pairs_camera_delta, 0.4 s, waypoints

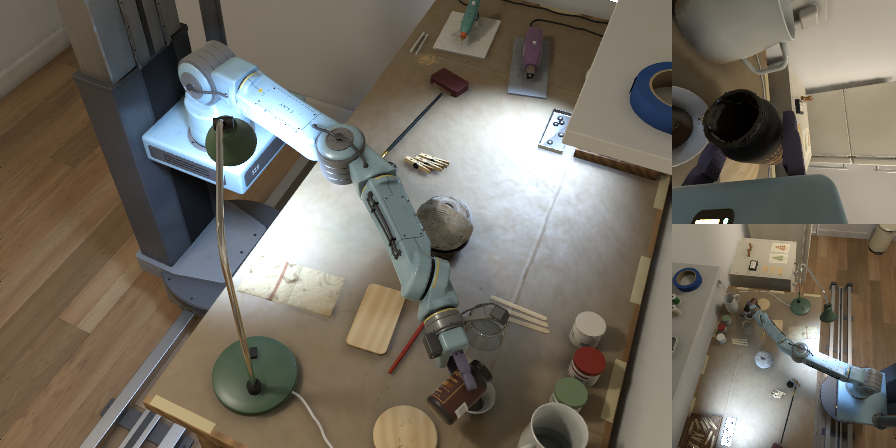R 215 256 1066, 30 83 -47, -3 -48 -87, 56. Base. Camera 1100, -2 -65 -76

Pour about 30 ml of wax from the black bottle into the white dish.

position x=+0 y=+0 z=+0 grip=-6 | base forward=+0 left=+0 turn_left=+0.0
